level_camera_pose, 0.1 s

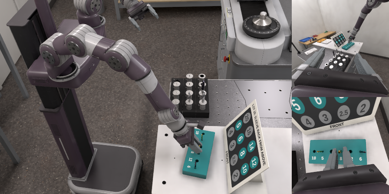R 125 1051 776, 50 86 -7, -14 0 -99, 20. L -59 812 1363, 47 14 -87, -85 33 -41, 94. Camera 1124, -6 70 72, 100 8 0
R531763444550586493486500401020 L485703591547514413415533459094

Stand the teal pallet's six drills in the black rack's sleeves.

R531763444550586493486500401000
